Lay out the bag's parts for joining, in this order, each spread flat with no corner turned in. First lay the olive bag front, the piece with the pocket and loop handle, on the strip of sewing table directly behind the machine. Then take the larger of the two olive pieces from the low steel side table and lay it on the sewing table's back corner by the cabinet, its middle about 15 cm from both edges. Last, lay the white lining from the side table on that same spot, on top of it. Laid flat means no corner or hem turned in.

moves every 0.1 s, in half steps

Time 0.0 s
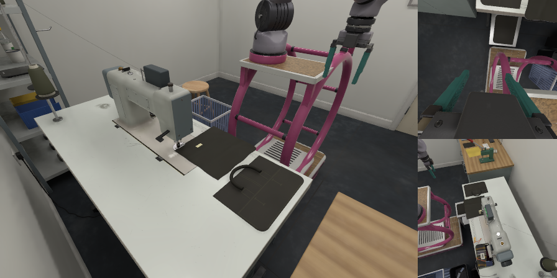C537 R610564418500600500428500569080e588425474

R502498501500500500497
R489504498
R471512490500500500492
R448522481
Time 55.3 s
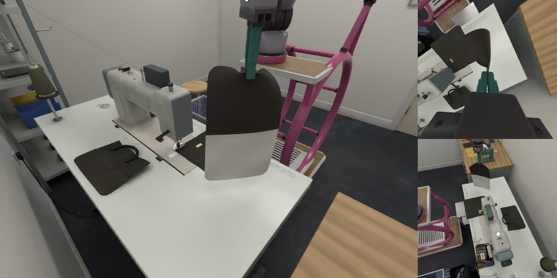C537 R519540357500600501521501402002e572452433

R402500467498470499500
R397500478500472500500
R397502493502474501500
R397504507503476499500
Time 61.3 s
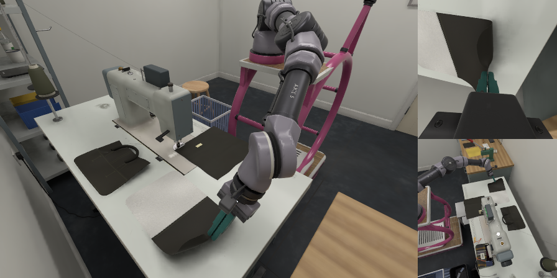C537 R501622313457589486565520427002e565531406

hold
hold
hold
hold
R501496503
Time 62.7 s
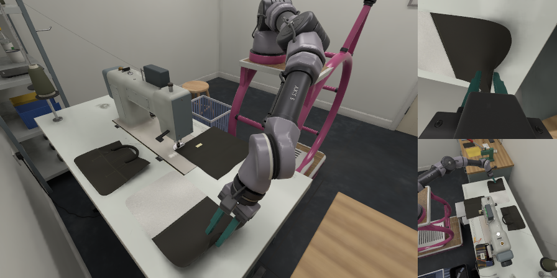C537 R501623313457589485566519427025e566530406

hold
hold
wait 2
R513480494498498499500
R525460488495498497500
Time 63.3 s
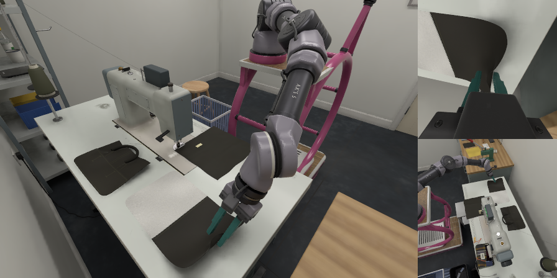C537 R503621312458589483566518427025e566529405

R522432493494498491500
R508414505497498486500
R487408523499498483500
R468420541503500481503
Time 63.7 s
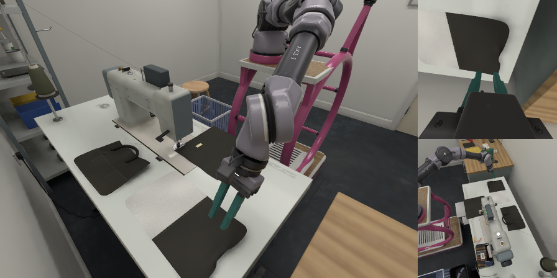C537 R502604315468593481568509428025e567512406

R447450559506500480500
R432482568508500481504
R424502572509500482500
R424506572510500485504
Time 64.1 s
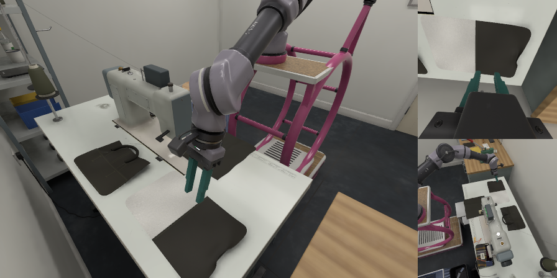C537 R488600329481597487569504428031e554501409

R423510574510500485500e416490522
R424508572508498484500e414496525
R421506573508500484500e417504525
R426508573508500484504
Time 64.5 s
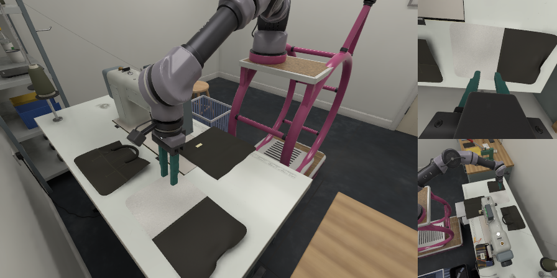C537 R471603345492600494570501428035e537500414

R426510573508500484500
R427512572509500487500
R433524566505500492500
R441532557503500495500
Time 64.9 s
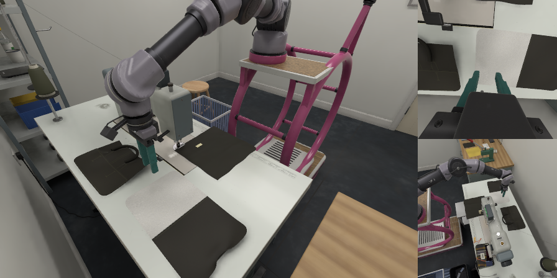C537 R455608359501600498570498429035e521505420

R454530544501500498500
R470524531
R487510516
R496502507
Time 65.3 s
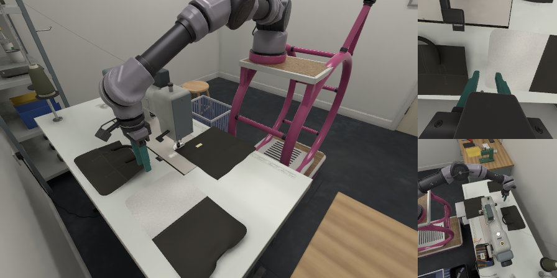C537 R449612365502600499570498429035e516508423

hold
hold
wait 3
R506496499
hold
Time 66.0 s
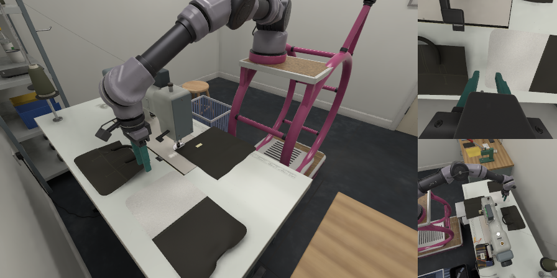C537 R449612365502600499570498429035e516508423

R503498499
hold
hold
R504516498500502500500
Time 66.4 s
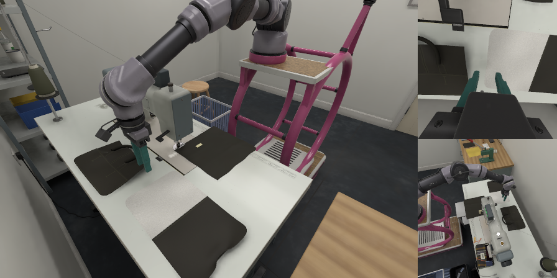C537 R449613364501600499570498429035e516508423

R505540496500504500500
R508560495500504500500
R508564495500506500500
R506556494
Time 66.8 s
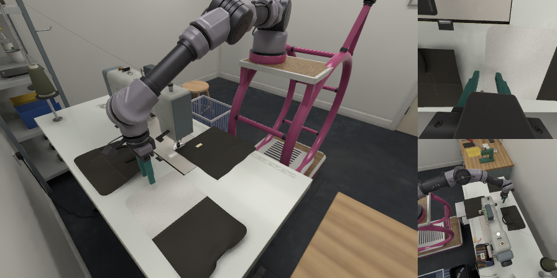C537 R451626363502600499567498426035e515518422

R504540498499502502500
R503530499
R503526499
R502514501
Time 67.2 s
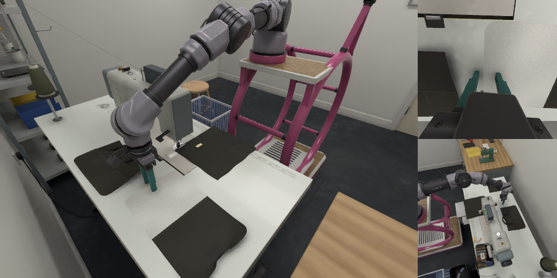C537 R451632363501600499567498426035e515525422

hold
R503502502500502500500
R503502502500502500465
hold
hold
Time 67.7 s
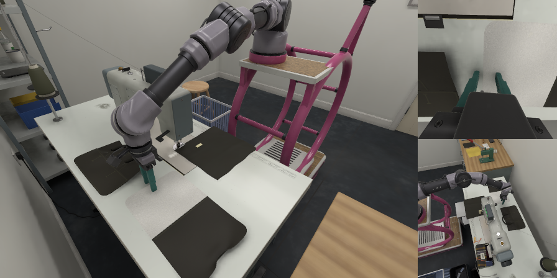C537 R451633363501600498566498425035e515525422

hold
hold
hold
hold
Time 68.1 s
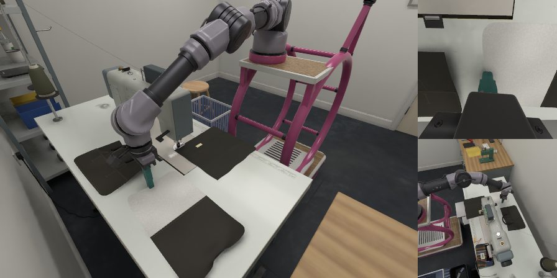C537 R451632363501600498566498425000e515525422

hold
R501488503
R501470503500500500524
R502452501
R503444499500500500538e501456503
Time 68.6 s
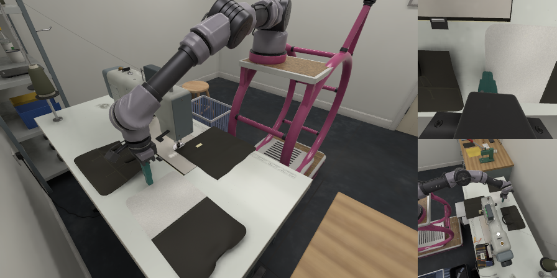C537 R451627363501600498566498425000e516520422

R502452501
R501464503
R502480501
R502492501
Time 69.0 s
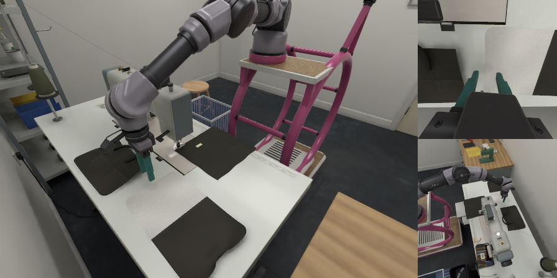C537 R451620363501600498566498425038e516514422

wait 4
R501496503
hold
hold
hold
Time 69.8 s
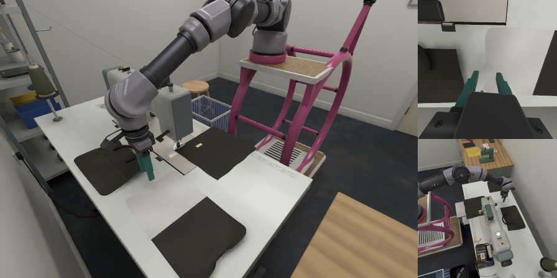C537 R451620363501600498566498425038e516514422

R504520498
R508542495500500500503
R508548495
R506540494498500499500
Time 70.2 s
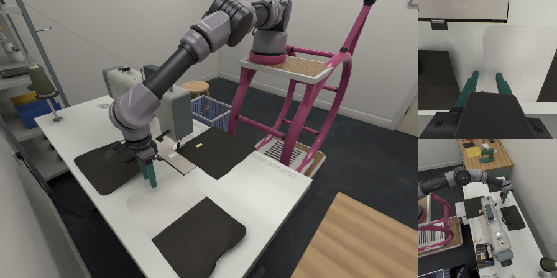C537 R452628362502600499566498425041e515520422

R505534496
R503526499
R502514501
hold
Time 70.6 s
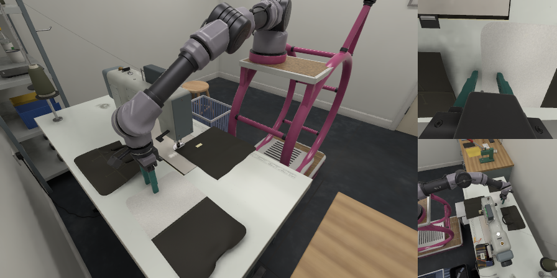C537 R452633362502600498566497425041e515525422

R502504501500500500460
hold
hold
hold
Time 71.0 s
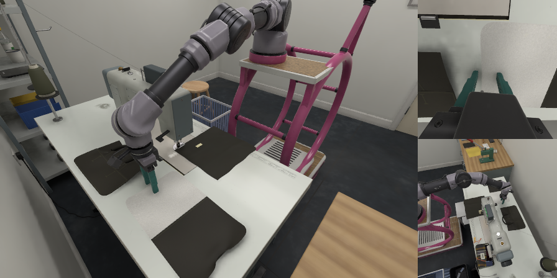C537 R452633362502600498566498425040e515525422

R502504501
hold
hold
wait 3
R504482501501500506500
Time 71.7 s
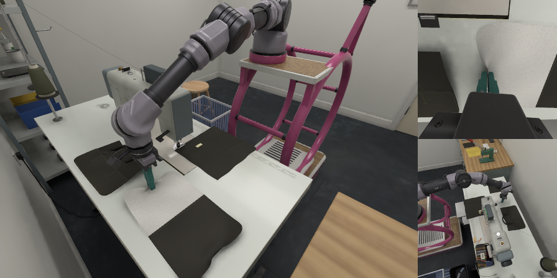C537 R452632361502600498566497425002e514525422

R509460497504500512500
R515434488505502518500
R517426485506502520500
R524420475508500524500
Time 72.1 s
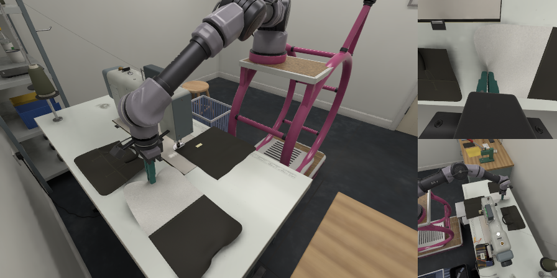C537 R454621359491600501565507425002e525513417

R534420467509500527500
R541420460510500528500
R544426455510500528500
R549438451509502527500
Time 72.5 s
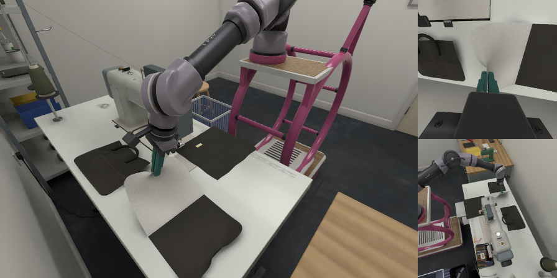C537 R461606352473596506563522426002e544507411

R555446445507502526500e567510482
R559462438505500525500e556526484
R561476435505498522500
R561494435501498517500
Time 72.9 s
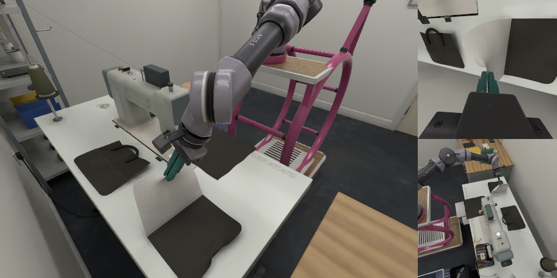C537 R475596337454588511556539427002e556512407

R559510438497498512500
R558524440493498507500
R557534442489498502500
R550540449488498500500
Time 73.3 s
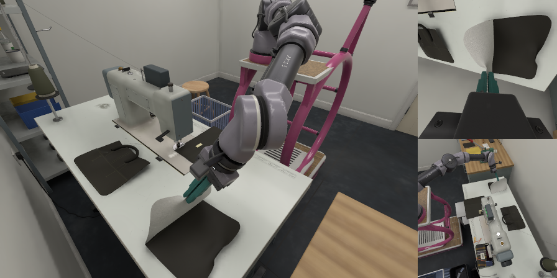C537 R488601323449586507555539426002e558524406

R543544456487496498500
R537546462484496495500
R533548464484496492500
R528550468484494492500
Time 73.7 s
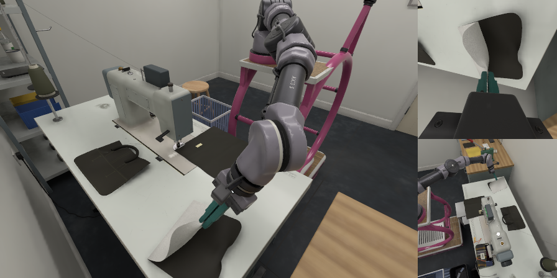C537 R496612314451587497558529424002e557534407

R529552471484494492500
R526544474484496492500
R519536482488498492500
R512516489493498496500
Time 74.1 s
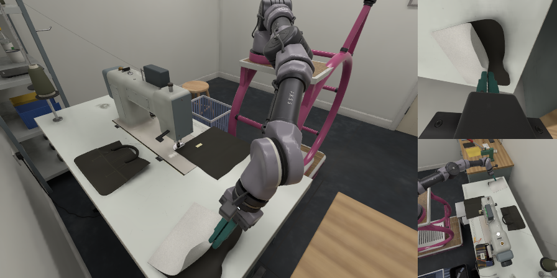C537 R502622309457589486561518423002e557540407

hold
hold
R502496501
hold
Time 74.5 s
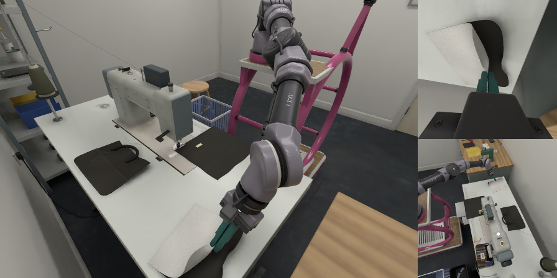C537 R502623308458589485562516423002e557540407

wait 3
R501498503500500500523
hold
hold
R502496501
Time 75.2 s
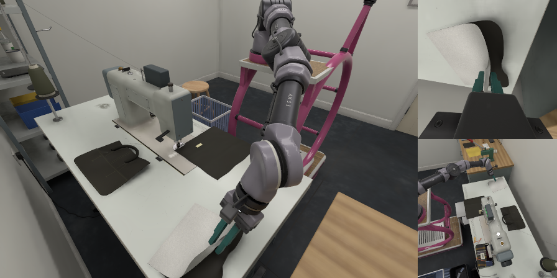C537 R502623308458589485562517423026e557541407

hold
hold
R507488497498500499500
R518472490496498499500
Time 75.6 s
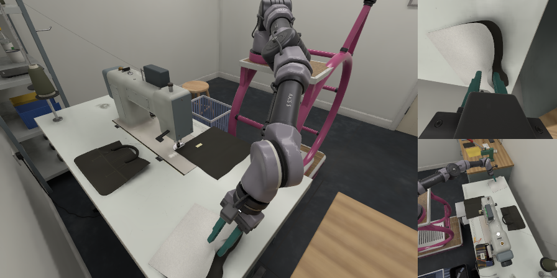C537 R503623308458589485562516423025e557540407

R523450491494498494500
R518426498496498488500
R497424515499498483514e504402498
R478434538501498477500
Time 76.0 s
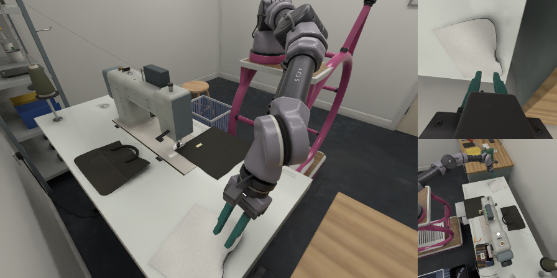C537 R505610308465592481564509424025e563523406

R457462555503498478535
R449490560505496482500
R452508555504496486536
R463508543502498489500
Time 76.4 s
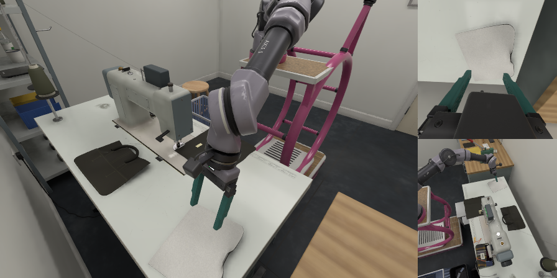C537 R496606318478596483567502425070e555510408

R479504525502500494500
hold
R499498504
hold
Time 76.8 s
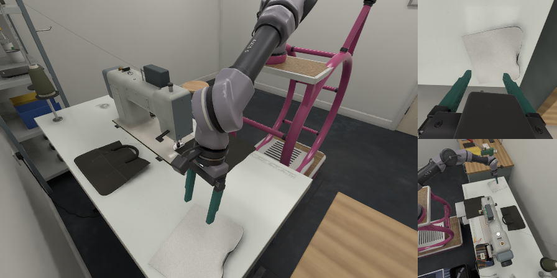C537 R492608322482597484567500426070e552509408

hold
R498514503
R495534504
R491554506
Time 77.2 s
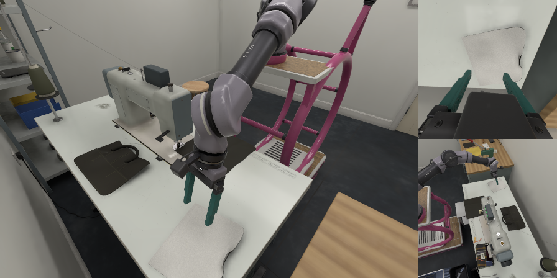C537 R491612323482597484567500426070e552512408

R491564506
R488562507
R491550506
R495540504
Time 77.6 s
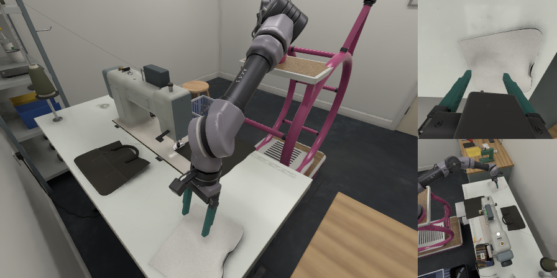C537 R489625324482597484567500426070e549522408

R499532502
R501526503
R502522504
R501512513500506500500
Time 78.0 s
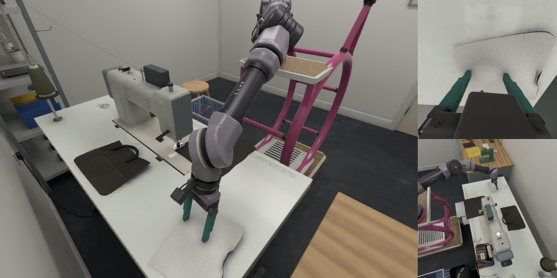C537 R489632324482597484567500426070e548527408

R501502524500514500500
R501502534500518500500
R502502537500520500500
R501502534500518500500e511476498
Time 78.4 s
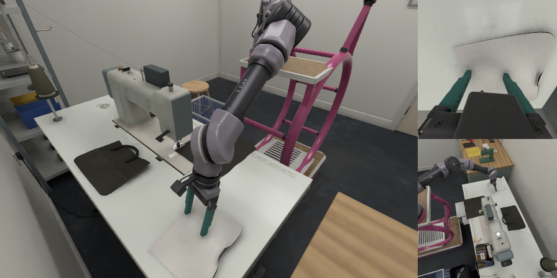C537 R489632330480597486557500418070e552522407

R502502530501514498500
R501502520501508498500
R502502508500504500500
hold
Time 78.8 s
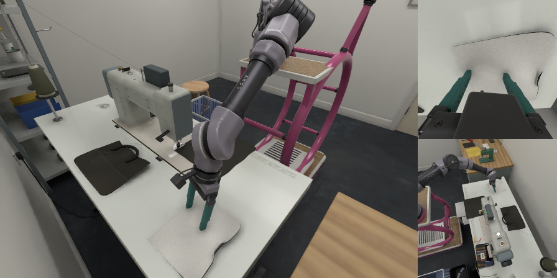C537 R489632333479597487552500414070e553519407

hold
R502482504
R502460504501500498503
R504434501501500498503
